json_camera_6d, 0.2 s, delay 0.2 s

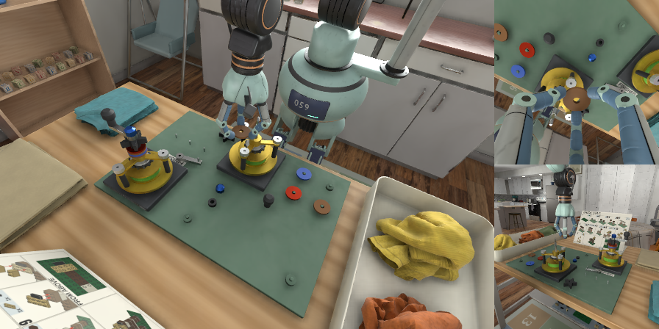R -13 -81 559, -8 67 74, -90 -37 23, 38, tips 0 -27 146, 23 14 146, -25 14 146. Base. Camera 553, 8 -66 -75
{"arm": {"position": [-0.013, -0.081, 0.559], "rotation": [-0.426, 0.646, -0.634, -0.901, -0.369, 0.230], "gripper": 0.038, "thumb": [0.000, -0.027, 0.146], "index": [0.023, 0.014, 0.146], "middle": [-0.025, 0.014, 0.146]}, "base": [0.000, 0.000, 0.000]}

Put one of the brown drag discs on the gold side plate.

{"arm": {"position": [0.030, -0.136, 0.570], "rotation": [-0.427, 0.652, -0.626, -0.901, -0.367, 0.232], "gripper": 0.023, "thumb": [0.000, -0.016, 0.143], "index": [0.010, 0.006, 0.141], "middle": [-0.013, 0.007, 0.141]}, "base": [0.000, 0.000, 0.000]}
